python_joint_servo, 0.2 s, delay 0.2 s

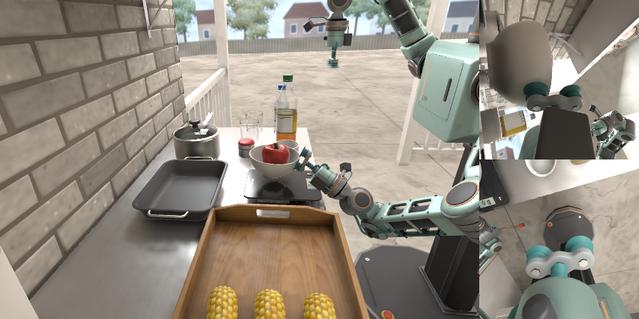R joints 146 4 66 91 70 -55 -5, 459 -17 318, 0 0 -100, 0 -100 0, 40. L joints 54 51 72 103 -81 0 -37, 570 253 115, 79 -30 53, -50 19 85, 0. Torso joints 691. Camera 630 982 467, 13 -89 -44, -99 -13 -4
right.servo_j([2.540, 0.069, 1.145, 1.590, 1.219, -0.959, -0.089])
right.gripper.move(0.040)
left.servo_j([0.942, 0.897, 1.260, 1.799, -1.420, 0.000, -0.648])
left.gripper.move(0.000)
torso.move(0.691)

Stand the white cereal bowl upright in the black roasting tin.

right.servo_j([2.540, 0.071, 1.147, 1.593, 1.219, -0.958, -0.087])
left.servo_j([0.938, 0.882, 1.269, 1.781, -1.444, -0.019, -0.646])
